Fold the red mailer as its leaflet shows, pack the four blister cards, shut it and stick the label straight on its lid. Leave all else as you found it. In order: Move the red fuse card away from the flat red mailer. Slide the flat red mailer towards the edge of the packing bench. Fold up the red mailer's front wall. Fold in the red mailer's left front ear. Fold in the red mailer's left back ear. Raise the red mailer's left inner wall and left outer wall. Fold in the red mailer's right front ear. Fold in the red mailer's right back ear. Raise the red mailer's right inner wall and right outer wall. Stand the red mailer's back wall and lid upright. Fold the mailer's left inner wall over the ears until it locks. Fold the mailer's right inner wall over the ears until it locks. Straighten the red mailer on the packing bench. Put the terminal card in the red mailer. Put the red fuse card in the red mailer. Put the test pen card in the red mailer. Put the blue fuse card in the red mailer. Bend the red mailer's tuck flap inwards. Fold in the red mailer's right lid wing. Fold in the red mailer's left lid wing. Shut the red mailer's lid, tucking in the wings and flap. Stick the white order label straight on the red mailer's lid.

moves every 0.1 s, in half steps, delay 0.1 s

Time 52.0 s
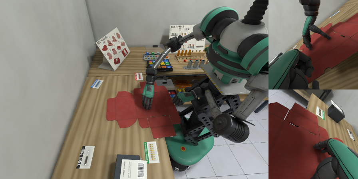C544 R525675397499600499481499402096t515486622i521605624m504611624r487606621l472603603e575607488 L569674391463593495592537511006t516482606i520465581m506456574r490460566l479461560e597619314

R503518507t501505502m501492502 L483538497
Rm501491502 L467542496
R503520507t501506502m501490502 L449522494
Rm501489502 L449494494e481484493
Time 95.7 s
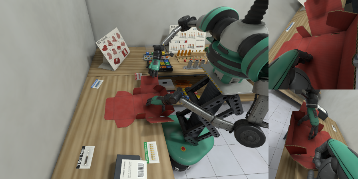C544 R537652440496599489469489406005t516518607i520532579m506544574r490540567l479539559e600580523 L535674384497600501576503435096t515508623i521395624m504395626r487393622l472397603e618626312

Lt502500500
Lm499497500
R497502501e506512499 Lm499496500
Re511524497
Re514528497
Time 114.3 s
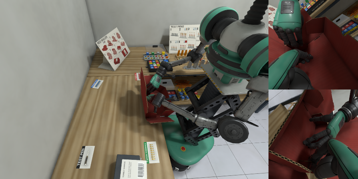C544 R525666417444583508483498401000t516540624i521551626m506552625r489551621l473549609e622630483 L530674387498600503514503401096t515511623i521395624m505398625r487393622l472397603e598620313

hold
Lm499512503
R502506501 Lm499511503
R502510501 Lm499510503
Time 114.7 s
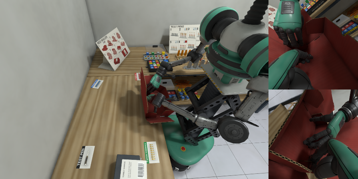C544 R525666417444583508483498401000t516540624i521551626m506552625r487552620l473549609e623630483 L530674387498600503513504401096t515511623i521395624m505399626r487393622l472397603e598620313

R502510501 Lm499509503
Lm499508503
Lm499508502
Rm499488493r502493497 Lm498507502
Lm498506502
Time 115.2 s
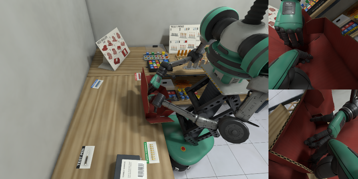C544 R525666417444582508483498401000t516540624i521551626m506551625r487551620l473549609e623630483 L530674386498600504513504401096t515510623i521395624m505398626r487393622l472397603e598620313

Lm498505502
R500510500 Lm498504502
Rm497487493r501494497 Lm498503502
R501510503 Lm498503502
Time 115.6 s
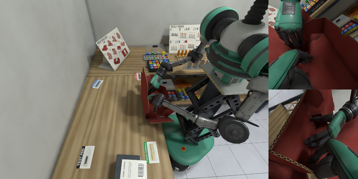C544 R525667416444582508483498401000t516539624i521551626m508551624r488551620l473549609e623630483 L530674386498600503513504401096t515510623i521395624m504398626r487393622l472397603e598620313

Lt501498500m498502502
Rm502491496 Lm498501502
Lm498501501
Lm498500501
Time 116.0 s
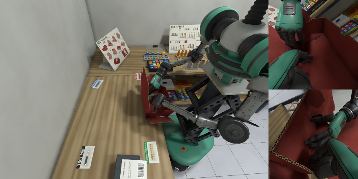C544 R526667416444582508483498401000t515540624i521551626m502551625r488551620l473549609e623630483 L530674386498600503513503401096t515510623i521395624m504397626r487393622l472397603e598619313

R496510502 L503514495m498499501
R496514502m503490495r501495498 L503478495
R498514503 L501454498t501501501m499499501
L499462502t500503500m501499499
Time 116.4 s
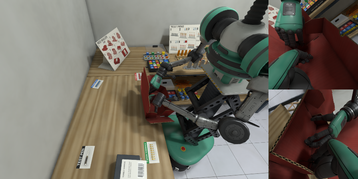C544 R525667416444582508483498401000t516540624i521551626m505551625r488551620l473549609e623630483 L531670385499600501514501401096t515508623i521395624m502396627r487393622l472397603e597618312

R500516504i497473485m500488493r500496498 L502488501t500503500m502498499
hold
L497500501m501499499
Rm497487493r501496499 L497500501
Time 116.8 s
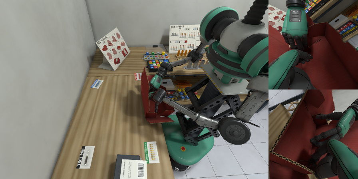C544 R525667416444582508483498401000t516539624i521551626m509551625r488551619l473549609e623630483 L531667385500600500514500401096t515512623i521395624m504394626r487393622l472397603e597618311

L504474493500488500500
L514436481500472500500
Rt510542474m503491495 L519426474500464500500
L518438476500462500500
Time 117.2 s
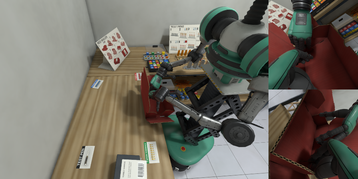C544 R526667416444582508483498401000t515540624i521551626m501551625r488551620l473549609e623630483 L533658383499600500527500404096t515512623i521395624m504394625r487393622l472397603e601616305

L515458476501462498500
Rm501488494 L512470477501462498500
L511478479500462500500
Rm499487493 L510484480498462499500
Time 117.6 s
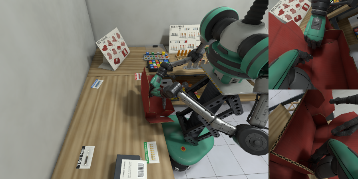C544 R525667416444582508483498401000t516540624i521551626m508551625r488551620l473549609e623630483 L536649378500600500554501416096t515512623i521395624m504394625r487393622l472397603e609614299

Rm496486491 L510486480498462499500
Rm498487492 L511486479500462500500
Rm502490494 L510488476500462500500
R498514503m500488493 L510490473499462497500
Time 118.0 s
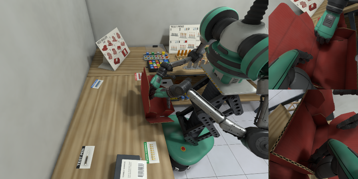C544 R525667416444582508483498401000t515540624i521551626m505551625r488551620l473549609e623630483 L539646373499600500576501435096t515512623i521395624m504394625r487393622l472397603e615614297

L506492471499462497500
L503494469498462499500
L502496466498462499500
L502498463499462497500
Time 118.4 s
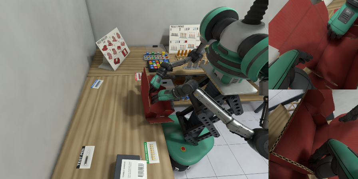C544 R525667416444582508483498401000t515540624i521551626m505551625r488551620l473549609e623630483 L541644366500600500591500459096t515512623i521395624m504394625r487393622l472397603e620615296

L503500462498462496500
L501500461498462496500
Rt510542474r500497499 L501500461499462497500
L503500457499462497500
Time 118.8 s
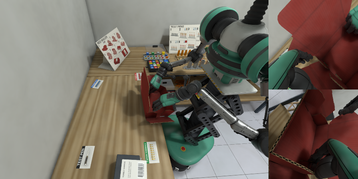C544 R525667416444582508483498401000t515540624i521551626m505551625r488551620l473549609e623630483 L542644357502600500599498488096t515512623i521395624m504394625r487393622l472397603e624615296

L502500452498462499500
L502502447498462499500
L503506446498462499500
L503508446498462499500
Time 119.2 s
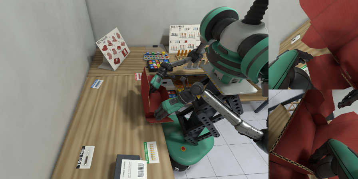C544 R525667416444582508483498401000t515540624i521551626m505551625r488551620l473549609e623630483 L542644347503600501599497517096t515512623i521395624m504394625r487393622l472397603e629615295

L514524459496464502500
L529546480496464507500
L541558502492468514500
L548560518486474522500
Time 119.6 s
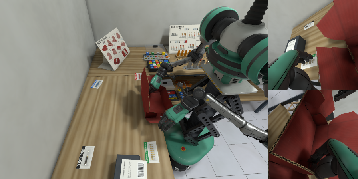C544 R525667416444582508483498401000t515540624i521551626m505551625r488551620l473549609e623630483 L547651339499600500590501543096t515512623i521395624m504394625r487393622l472397603e638617298

L544550525483480527500
L533536523482484529500
L516520531485490524500
L500508545489494514500
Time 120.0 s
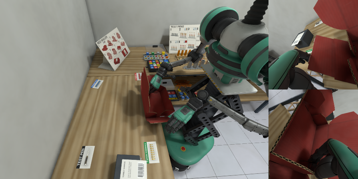C544 R525667416444582508483498401000t515540624i521551626m505551625r488551620l473549609e623630483 L555660343480597487580524555096t515512623i521394624m504394625r487393622l472397603e646621305

L495504553494498506500
Rt511541473i497471484r500498500 L494504560496504502500i503504502e482528541
L494510562i503506503e480524537
L495508558498508496500i503507503e481522535
